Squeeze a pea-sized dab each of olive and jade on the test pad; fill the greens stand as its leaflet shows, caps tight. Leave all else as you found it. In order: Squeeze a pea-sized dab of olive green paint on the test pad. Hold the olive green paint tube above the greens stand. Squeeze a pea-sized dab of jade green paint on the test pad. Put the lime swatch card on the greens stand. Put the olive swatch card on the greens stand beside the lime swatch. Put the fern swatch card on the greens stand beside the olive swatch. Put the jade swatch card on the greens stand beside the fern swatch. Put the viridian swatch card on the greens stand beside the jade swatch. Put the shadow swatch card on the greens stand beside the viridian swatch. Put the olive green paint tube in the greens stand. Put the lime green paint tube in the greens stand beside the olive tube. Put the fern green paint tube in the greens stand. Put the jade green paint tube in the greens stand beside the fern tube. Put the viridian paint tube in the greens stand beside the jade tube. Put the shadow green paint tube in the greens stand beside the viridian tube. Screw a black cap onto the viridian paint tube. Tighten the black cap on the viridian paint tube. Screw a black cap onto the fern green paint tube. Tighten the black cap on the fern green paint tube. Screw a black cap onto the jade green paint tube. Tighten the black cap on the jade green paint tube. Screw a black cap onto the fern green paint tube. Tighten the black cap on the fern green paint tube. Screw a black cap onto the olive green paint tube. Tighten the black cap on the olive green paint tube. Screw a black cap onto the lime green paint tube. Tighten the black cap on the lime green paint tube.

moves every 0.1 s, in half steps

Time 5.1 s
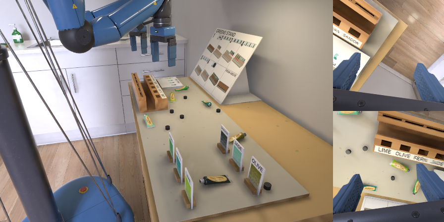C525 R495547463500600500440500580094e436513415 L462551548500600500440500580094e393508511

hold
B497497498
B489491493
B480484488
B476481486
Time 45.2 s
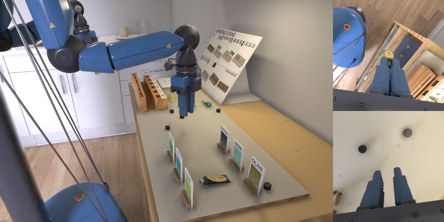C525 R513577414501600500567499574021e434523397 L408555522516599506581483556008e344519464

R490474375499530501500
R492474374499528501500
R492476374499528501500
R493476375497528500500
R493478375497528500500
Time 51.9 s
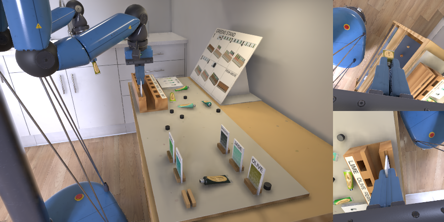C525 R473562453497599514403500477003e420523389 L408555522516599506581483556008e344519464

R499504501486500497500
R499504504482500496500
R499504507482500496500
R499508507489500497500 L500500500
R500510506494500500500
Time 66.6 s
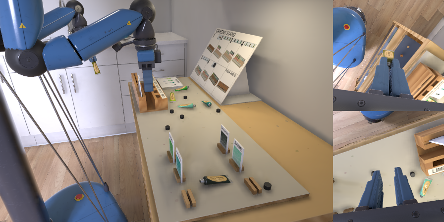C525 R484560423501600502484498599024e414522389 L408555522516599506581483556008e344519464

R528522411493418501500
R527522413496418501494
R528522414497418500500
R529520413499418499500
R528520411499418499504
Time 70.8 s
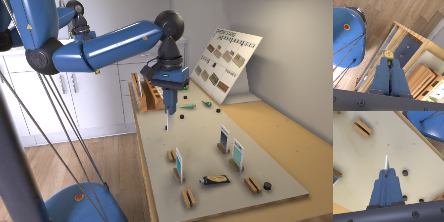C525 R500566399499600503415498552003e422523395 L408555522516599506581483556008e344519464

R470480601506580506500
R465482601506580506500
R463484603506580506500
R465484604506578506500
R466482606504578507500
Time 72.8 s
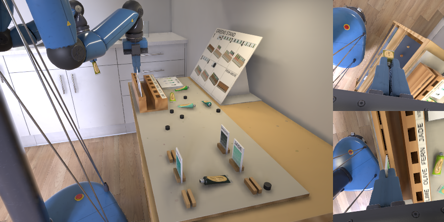C525 R466559481497599516598500521003e431523404 L408555522516599506581483556008e344519464

R500504500
R500508500
R500514500
R500516500
R500512497
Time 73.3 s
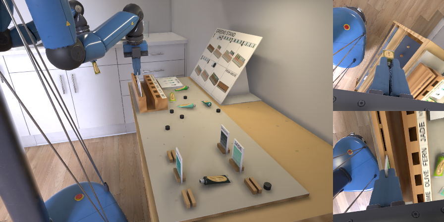C525 R466562481497599515598500522003e430523404 L408555522516599506581483556008e344519464

R500508497499500499500
R500504500493500499500
R500502503487500498500
R499504504483500497500
R497506506482500496500
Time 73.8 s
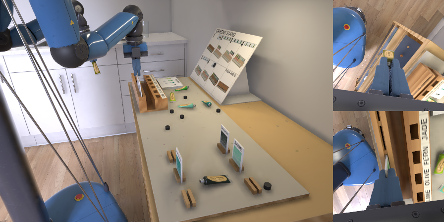C525 R466563481499600505598500522003e432522407 L408555522516599506581483556008e344519464

R499508507486500497500
R499510504493500499500
R500508503
R499506501
hold
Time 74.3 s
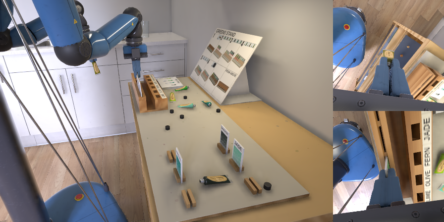C525 R466565482500600500598500521003e433522411 L408555522516599506581483556008e344519464

hold
hold
R500502500500500500516
hold
hold
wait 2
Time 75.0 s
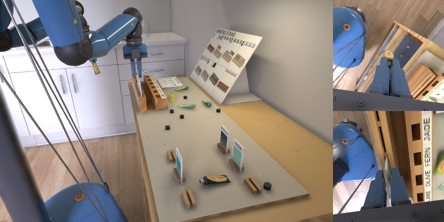C525 R466565482500600500598500521019e433522411 L408555522516599506581483556008e344519464

hold
R500498500
hold
hold
hold
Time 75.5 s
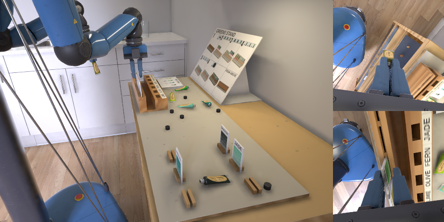C525 R466565482500600500598500521019e433522411 L408555522516599506581483556008e344519464

R500492500
R501482499500498500500
R503468494501496499500
R507460487501490499505
R519468468501476499500
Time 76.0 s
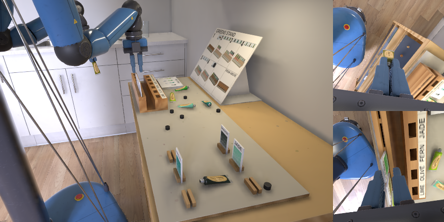C525 R467559481501600501597499525019e433522411 L408555522516599506581483556008e344519464

R533480445503460497500
R548492423503442497500
R559502406501430496497
R563506399499424496500
R565508398494422497500
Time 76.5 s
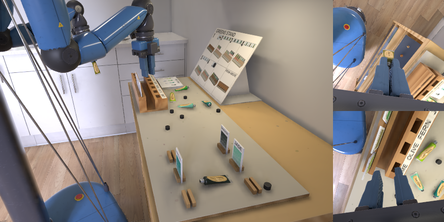C525 R482557457502600504563496577024e429523400 L408555522516599506581483556008e344519464

R565510398493422499500
R565510398493422499500
R565510398494422500500
R565510398496422501500
R566510396497422500500
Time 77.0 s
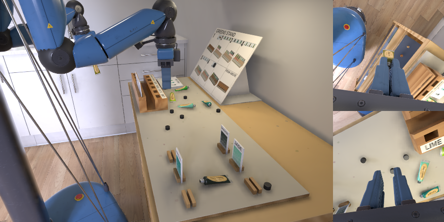C525 R499560429500600501494499600021e429523397 L408555522516599506581483556008e344519464

R565510395496422499500
R566510396497420497500
R568510395499420499500
R569510391497418500500
R569510391497418500500
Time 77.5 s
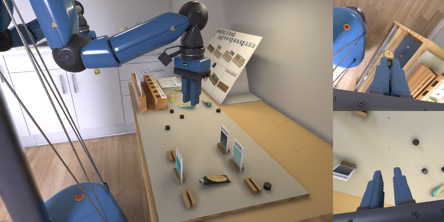C525 R517563400499600501427499568021e438522396 L408555522516599506581483556008e344519464

R571510392499418499500
R571512392499418499500
R568516395497420497500
R563520399497424497500
R553520414499434499500
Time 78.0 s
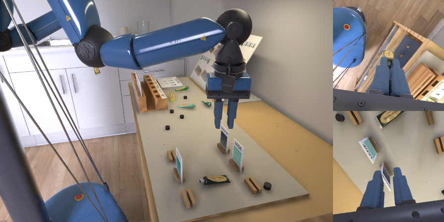C525 R535567372500600501400500501021e456518389 L408555522516599506581483556008e344519464

R542518434499448499500
R529512458499466499500
R516506479499482499500
R507500493
hold
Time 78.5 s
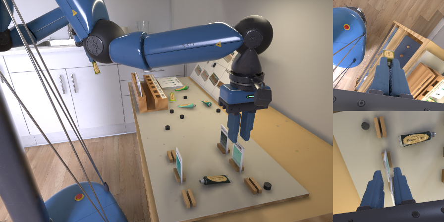C525 R540570364500600500402500479021e463514385 L408555522516599506581483556008e344519464

hold
R500500500
hold
R501504499
R501508499
R501516499
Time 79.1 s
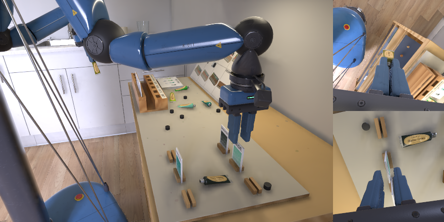C525 R541571363500600500402500479021e463514385 L408555522516599506581483556008e344519464

R503526497
R503528497
R500526500
R500518500
hold
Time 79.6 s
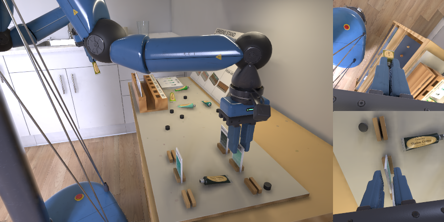C525 R541577363500600500402500479021e464514384 L408555522516599506581483556008e344519464

R500500500
R500500500500500500479
hold
hold
hold
hold
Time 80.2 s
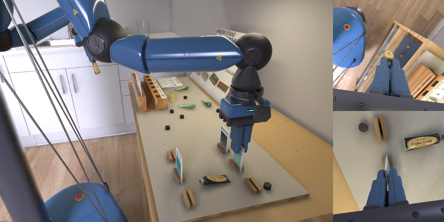C525 R541578363500600500402500479003e464514384 L408555522516599506581483556008e344519464

hold
hold
hold
R499492501
R499484504500502500507
R487476515500512500500
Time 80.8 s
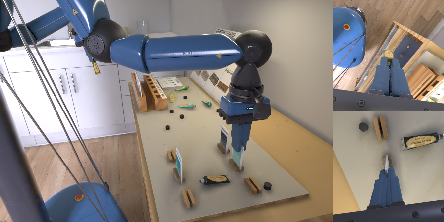C525 R541576363500600500402500479002e464514385 L408555522516599506581483556008e344519464

R474470531501524501500
R460472553501540501500
R447472574503554500500
R434476595504566501500
R429480608504574504500
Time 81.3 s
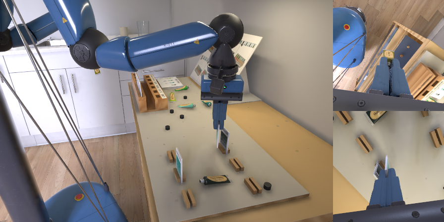C525 R529568380501600502402500521003e450520391 L408555522516599506581483556008e344519464

R429484617504576504500
R431488621506576506500
R433490624506576506500
R435490625506578506500
R438490625506576506500
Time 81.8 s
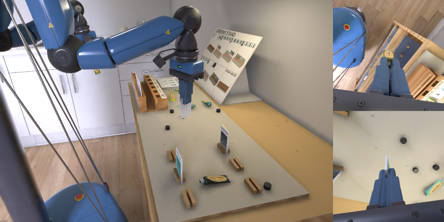C525 R510565413499600505441496581003e434523397 L408555522516599506581483556008e344519464

R441490622504574507500
R443490622504574507500
R445490624504574507500
R446488628504574507500
R449488631506576509500
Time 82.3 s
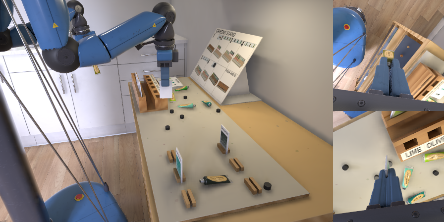C525 R496562443499600508500492600003e431523399 L408555522516599506581483556008e344519464

R450488630504576510500
R452488628504576510500
R448488624504578510500
R442486615504578510500
R434486598503574511500
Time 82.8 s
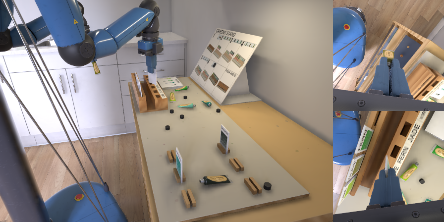C525 R481558480498599512572494569003e437521410 L408555522516599506581483556008e344519464

R426490578503572511500
R430498557504562510500
R440504539503548509500
R460506522503530506500
R479506512501516501500
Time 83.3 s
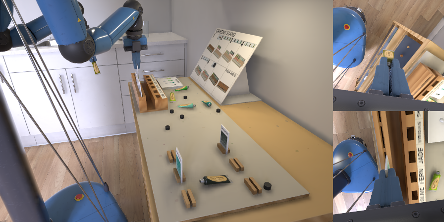C525 R464558494497599515597499525003e434521414 L408555522516599506581483556008e344519464

hold
R499502501
hold
hold
R500504500
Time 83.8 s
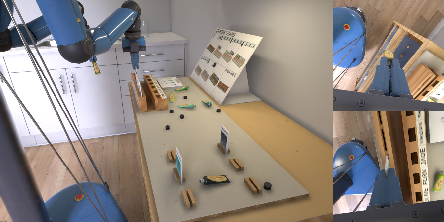C525 R463559494497599515597499523003e434521414 L408555522516599506581483556008e344519464

R500508500
R500514500
R500516500
R500512497
R500508497499500501500
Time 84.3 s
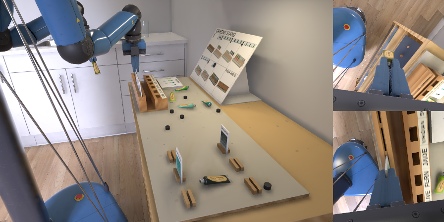C525 R463562494497599515597500523003e434521414 L408555522516599506581483556008e344519464

R500504500493500499500
R500502503486500497500
R499502504483500497500
R499504507483500497500
R500508506487500496500
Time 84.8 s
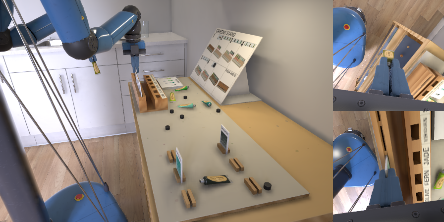C525 R463563496499600502597500523003e435519420 L408555522516599506581483556008e344519464

R499510504492500497500
R500508503
R499506501
hold
hold
hold
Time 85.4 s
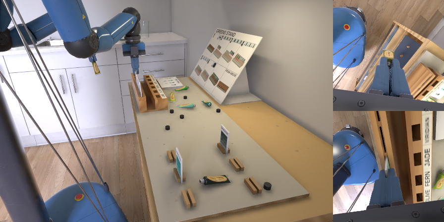C525 R463565496500600500597500523003e435519422 L408555522516599506581483556008e344519464

R500502500501500501516
hold
R500500500500500500500
hold
hold
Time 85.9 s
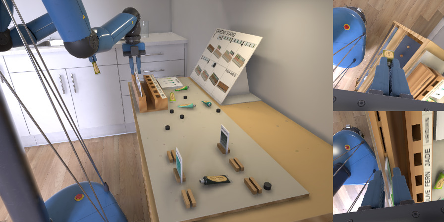C525 R463565496500600500597500523019e435519422 L408555522516599506581483556008e344519464

R500500500
hold
hold
hold
hold
hold
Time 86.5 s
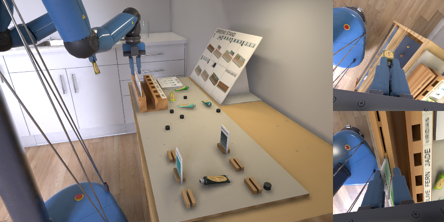C525 R463565496500600500597500523019e435519422 L408555522516599506581483556008e344519464

R500492500
R500482497
R503468489503494500500
R507460476506484497505
R515464452507468496500
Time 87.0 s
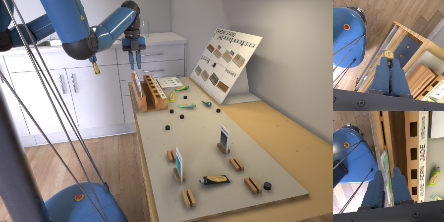C525 R464559493501600502596499528019e435519420 L408555522516599506581483556008e344519464

R519470428506454494500
R525478406504438493500
R532486390501428493497
R535498382496424493500
R535508379492422494500
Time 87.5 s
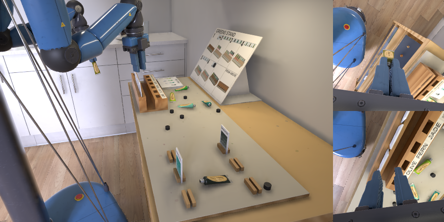C525 R472554464504600506558493581023e429523400 L408555522516599506581483556008e344519464

R535512379492422497500
R535514379492424497500
R535514379492424497500
R534514380490424498500
R533514384492428500500
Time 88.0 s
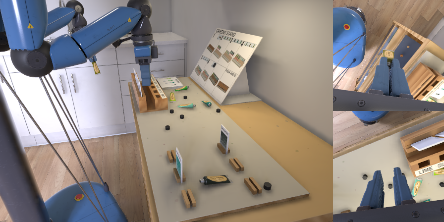C525 R481558432502600502490498599021e417523389 L408555522516599506581483556008e344519464

R532514387493430501500
R534514389496430501500
R534514389496428501500
R534514389496428501500
R534514386497430500500
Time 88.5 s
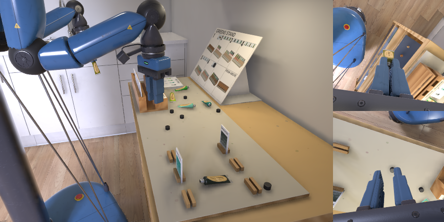C525 R490561401499600501430499572021e413522393 L408555522516599506581483556008e344519464

R534514386499430499500
R535514384497428497500
R535518382496426499500
R535522382497424500500
R532522387497428500500
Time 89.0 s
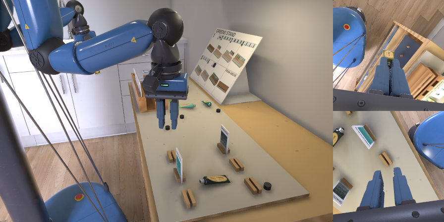C525 R499566370500600501401500511021e424523396 L408555522516599506581483556008e344519464

R528522403497438500500
R522518425499452499500
R515512452499470499500
R509506475497484500500
R503502489497494500500
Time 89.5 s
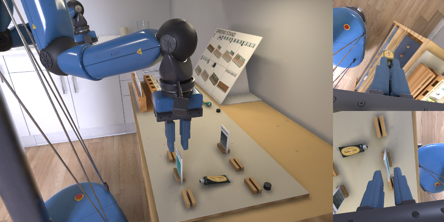C525 R504570356500600500402500479021e433523391 L408555522516599506581483556008e344519464

hold
hold
hold
R501506499
R504512499
R504520499
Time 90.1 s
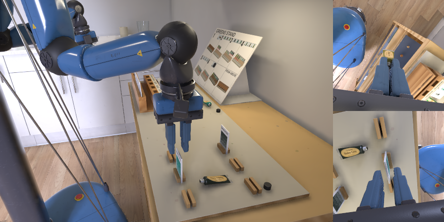C525 R504571355500600500402500479021e433523391 L408555522516599506581483556008e344519464

R503526497
R501528499
R500524500
R500514500
hold
